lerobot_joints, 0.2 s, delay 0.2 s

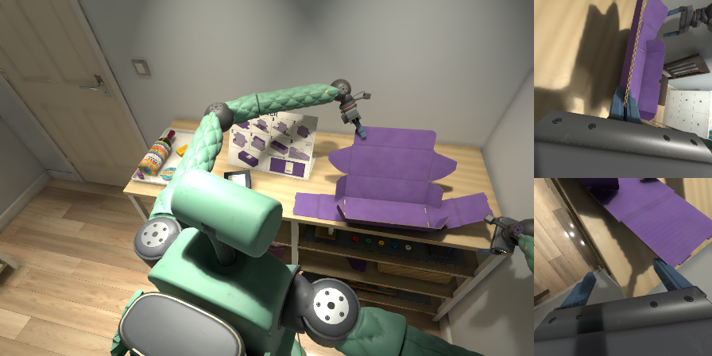R joints 96 96 -104 106 -84 55 -81, 649 -692 894, 44 21 -87, 90 -8 43, 101. L joints 96 16 -91 73 -48 69 -18, 859 -176 1065, -27 -62 -74, -86 -20 48, 2. Torso joints 606. Base. Camera -185 -260 1902, 60 32 -74, 40 -91 -7
{"right_j1.pos": 96.5, "right_j2.pos": 95.6, "right_j3.pos": -103.7, "right_j4.pos": 105.9, "right_j5.pos": -84.1, "right_j6.pos": 54.8, "right_j7.pos": -81.1, "right_grip.pos": 92, "left_j1.pos": 95.5, "left_j2.pos": 16.0, "left_j3.pos": -91.1, "left_j4.pos": 72.5, "left_j5.pos": -48.2, "left_j6.pos": 69.3, "left_j7.pos": -18.4, "left_grip.pos": 2, "t1.pos": 606.0, "forward.pos": 0.0, "left.pos": 0.0, "turn_left.pos": 0.0}

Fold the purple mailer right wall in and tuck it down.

{"right_j1.pos": 95.9, "right_j2.pos": 95.5, "right_j3.pos": -100.6, "right_j4.pos": 113.5, "right_j5.pos": -87.5, "right_j6.pos": 55.7, "right_j7.pos": -72.8, "right_grip.pos": 92, "left_j1.pos": 95.6, "left_j2.pos": 15.9, "left_j3.pos": -91.1, "left_j4.pos": 72.6, "left_j5.pos": -48.3, "left_j6.pos": 69.2, "left_j7.pos": -18.3, "left_grip.pos": 0, "t1.pos": 605.9, "forward.pos": 0.0, "left.pos": 0.0, "turn_left.pos": 0.0}
